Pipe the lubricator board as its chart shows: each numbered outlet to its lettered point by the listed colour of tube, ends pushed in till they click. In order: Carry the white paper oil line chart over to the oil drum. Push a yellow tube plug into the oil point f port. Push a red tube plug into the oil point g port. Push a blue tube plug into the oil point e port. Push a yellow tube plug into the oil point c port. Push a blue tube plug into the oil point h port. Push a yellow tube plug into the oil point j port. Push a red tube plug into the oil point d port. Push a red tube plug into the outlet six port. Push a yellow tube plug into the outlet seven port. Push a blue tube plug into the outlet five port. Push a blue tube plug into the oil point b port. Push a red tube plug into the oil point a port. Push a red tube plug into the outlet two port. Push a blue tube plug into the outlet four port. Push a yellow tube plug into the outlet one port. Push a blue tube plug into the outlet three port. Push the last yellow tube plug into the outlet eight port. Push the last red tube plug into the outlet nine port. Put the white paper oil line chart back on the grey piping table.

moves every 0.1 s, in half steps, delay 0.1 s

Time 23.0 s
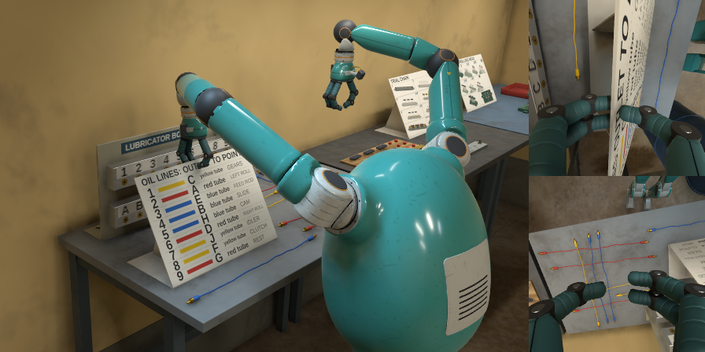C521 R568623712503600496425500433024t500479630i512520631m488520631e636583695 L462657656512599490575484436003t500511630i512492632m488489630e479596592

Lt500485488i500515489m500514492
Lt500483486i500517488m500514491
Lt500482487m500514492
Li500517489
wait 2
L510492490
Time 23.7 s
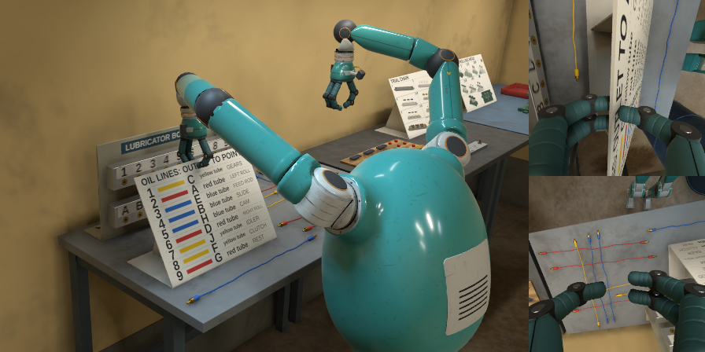C521 R568623712503600496425500433024t500479630i512520631m488520631e636583695 L462657656512599489575484436000t500510629i512493631m488492630e479596592

L524484479
L532480472
L534474469
L534464469
L534450472
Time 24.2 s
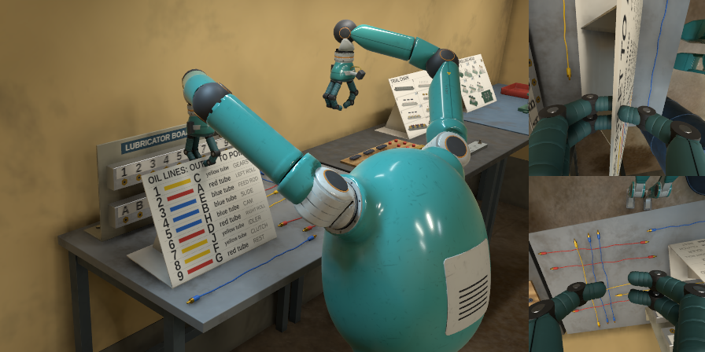C521 R568623712503600496425500433024t500479630i512520631m488520631e636583695 L469652650512599489575484436000t500510629i512494631m488494629e478589582

L522436479e513466473
L506428480500502500500e517468483
L492432472499506499500
L482438462499510499500
L478454454496512499500
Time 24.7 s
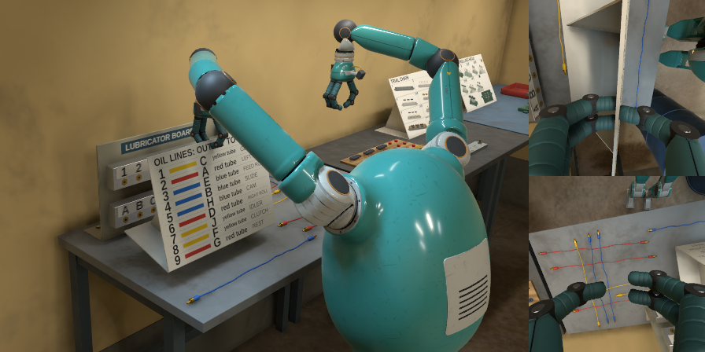C521 R569623712503600496425500433024t500479630i512520631m488520631e636583695 L472635642512599490573484434000t500509629i512495630m488494629e481582575

L479456450497514497500
L482464456499512499500
L486474466500510500500
L493486482
hold
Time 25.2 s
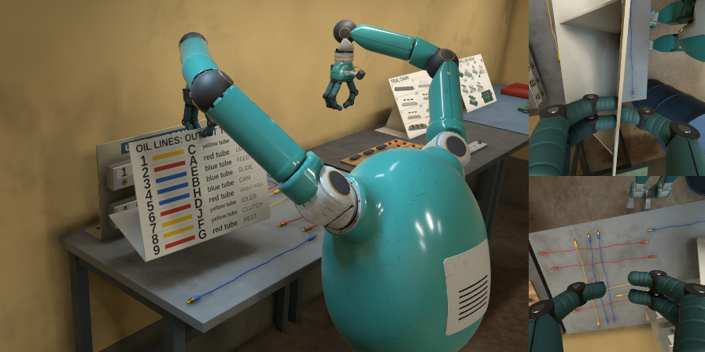C521 R568623712503600496425500433024t500479630i512520631m488520631e636583695 L467626632512599488566483427000t500509629i512495630m488494629e479581568

L500498500497500500500
hold
L500500500
L500500500
hold
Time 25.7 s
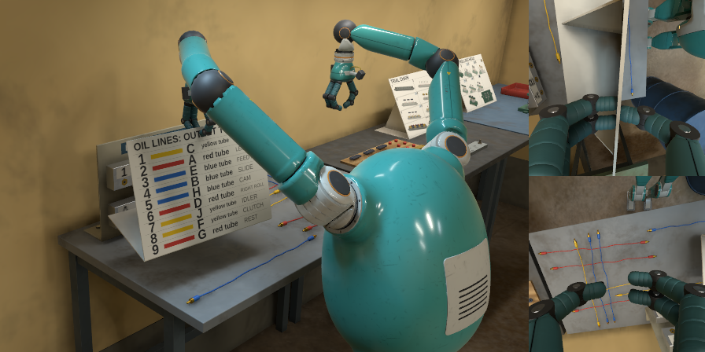C521 R568623712503600496425500433024t500479630i512520631m488520631e636583695 L467625631512598486565482426000t500509629i512495630m488494629e479581568

B500501502
B500502508
B501504516
B502507524
B502509533
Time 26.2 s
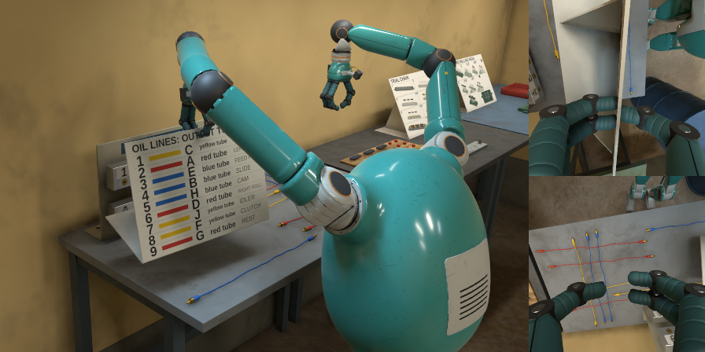C521 R563623711503600496428500431024t500479630i512520631m488520631e630583696 L465625626512598487568482429000t500509629i512495630m488494629e479581563

B502511541
B502513548
B503515554
B503516560
B503518566
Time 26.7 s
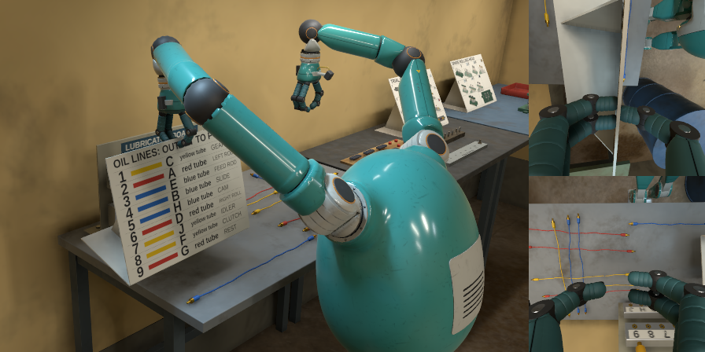C521 R539623702504600497439500421024t500479630i512520631m488520631e609583697 L454625603514598489578482440000t500509629i512495630m488494629e478581544

B503520571
B503520574
B503521577
B504522579
B504522581
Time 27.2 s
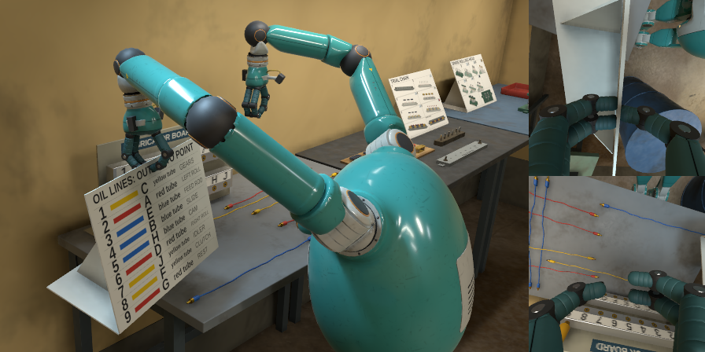C521 R500623677505600498463500407024t500479630i512520631m488520631e568583692 L446626559516598493591482463000t500509629i512495630m488494629e485581508

B503522582
Lt500483486i500515491 B503522582
B503522580
B504522578
B504521574
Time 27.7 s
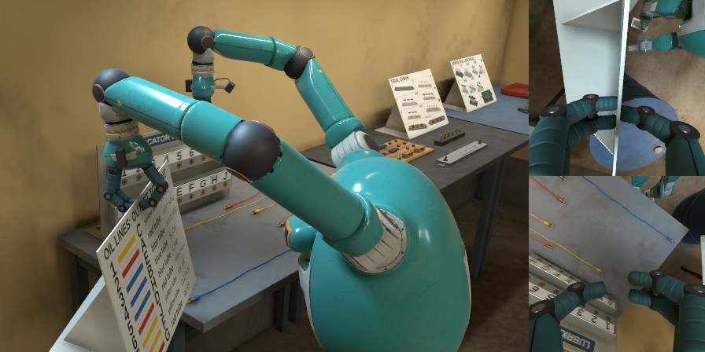C521 R464623633505600500496500400024t500479630i512520631m488520631e520583667 L452625503518598499598482496000t500509629i512495631m488494629e509581466

B503519570
B503518566
B503516560
B502514554
B502513547
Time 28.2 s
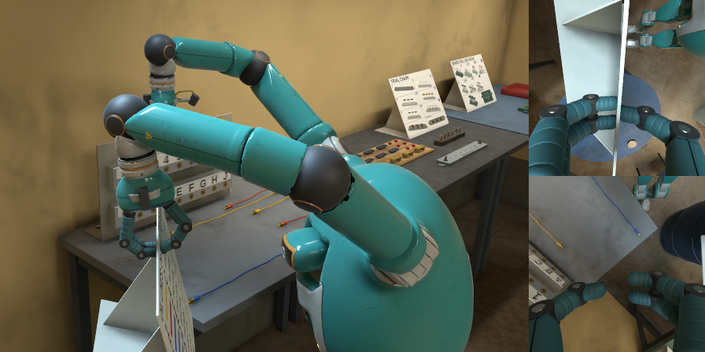C521 R448623593505600501522500402024t500479630i512520631m488520631e494583642 L469625465517598504596482521000t500509629i512495631m488494629e532581444

B502511540
B502509533
B502507524
B501504515
B500502507
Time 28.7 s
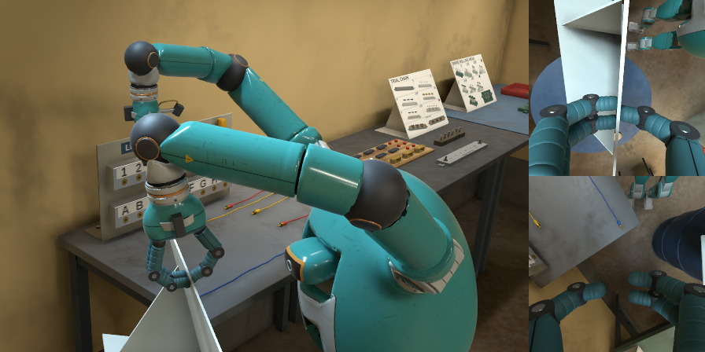C521 R444623573505600502534500406024t500479630i512520631m488520631e485583629 L481626448517598506593482533000t500509629i512495631m488494629e543581436

hold
hold
hold
Lt500483485m500511493
hold
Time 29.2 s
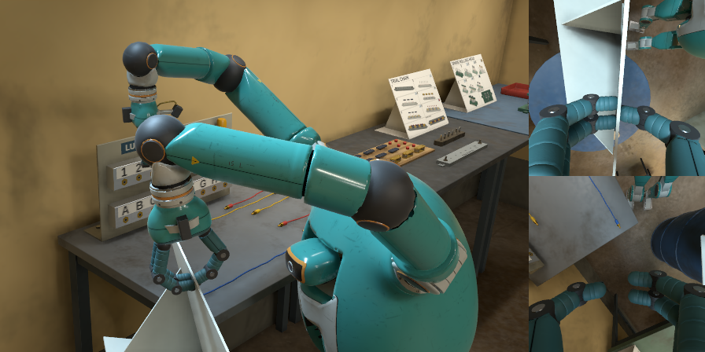C521 R443623572505600502535500406024t500479630i512520631m488520631e484583628 L482626447517598506592482534000t500509629i512495631m488494629e545581436

hold
L507500484500492500500
L514504465500486500500
L519508447500480500500
L523510440500476500500
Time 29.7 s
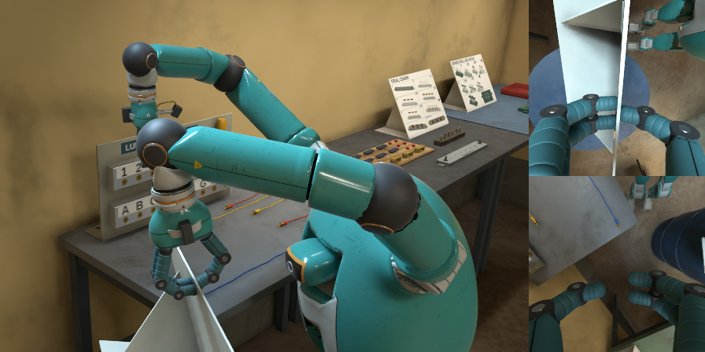C521 R443623572505600502535500406024t500479630i512520631m488520631e484583628 L484626442517598507590482540000t500509629i512495631m488494629e548582432

L524512438500474500500
L523514440500476500500e530510478
L523516440500476500500e526508481
L522520442498476499500
L519532447498478499500
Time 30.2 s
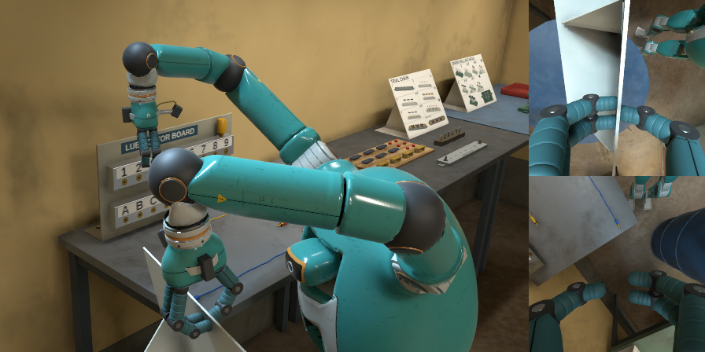C521 R443623571505600502535500406024t500479630i512520631m488520631e485583628 L490631425514598511578482560000t500509629i512495631m488494629e555586426

L515540456499482502500
L506550472499490502500
L494554484
L480546480
L472530474
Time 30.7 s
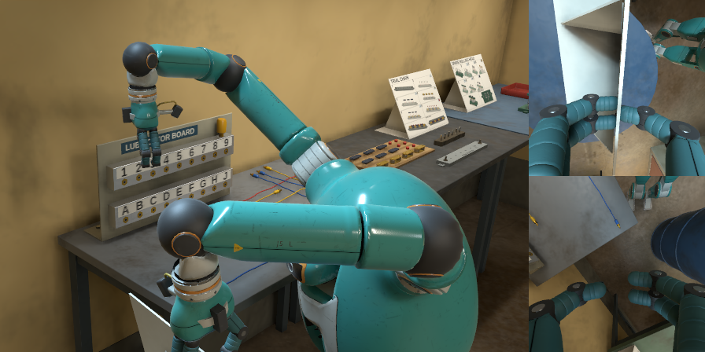C521 R444623571505600502535500406024t500479630i512520631m488520631e485583628 L492642416513598512571483569000t500509629i512495631m488494629e558591422

L470532473501500498500e464514508
L471532472e463514510
L473528472
L476520476
L485514484
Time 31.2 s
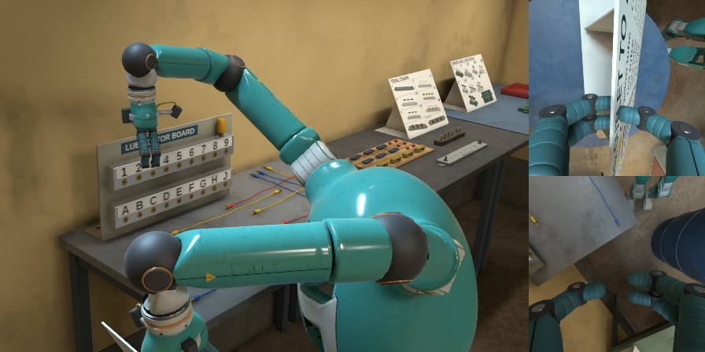C521 R443623571505600502535500406024t500479630i512520631m488520631e485583628 L484649408514598513570481568000t500509628i512493631m488493630e545596424

hold
hold
hold
Lt500486490i500513492m500510494
Lt500495497i500505498m500504498
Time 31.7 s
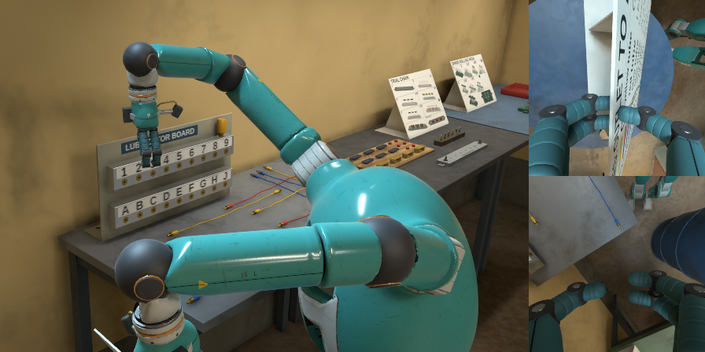C521 R444623572505600502535500406024t500479630i512520631m488520631e485583628 L483650408514598513571481568000t500510628i512494631m488493630e545596424

Lt500501500i500499500m500499500
L498506499t500502500i500498500m500498500
L498506499t500503500i500497500m500496500
Lt500504500i500496500m500495500
Lt500512502i500486500m500488501
Lt500513501i500486499m500488501
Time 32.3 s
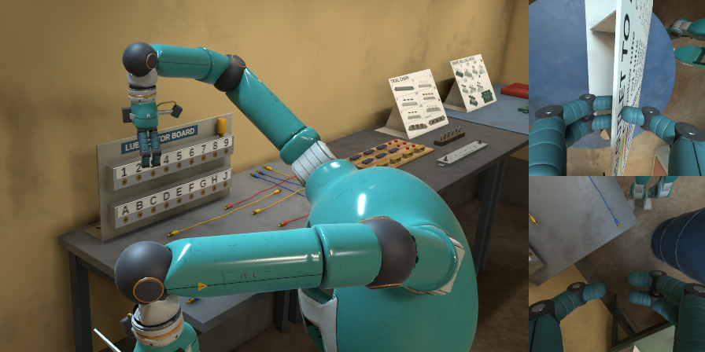C521 R443623571505600502535500406024t500479630i512520631m488520631e484583628 L482651407513598512571482568007t500514628i512491632m488489630e545596424

Lt500508500
Lt500502500
hold
hold
hold
hold
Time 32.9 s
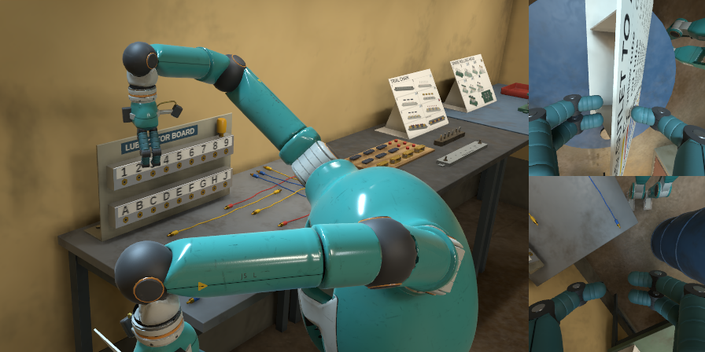C521 R443623571505600502535500406024t500479630i512520631m488520631e485583628 L482651407513598512571482568030t500524630i512477631m488477631e545596424

L493484492t500497500i500503500m500503500
L486468487t500496499i500503499m500503499
L482460485t500497500i500503500m500502500
L484460486t500497499i500503499m500503499
L484460486t500500501i500501500m500501500
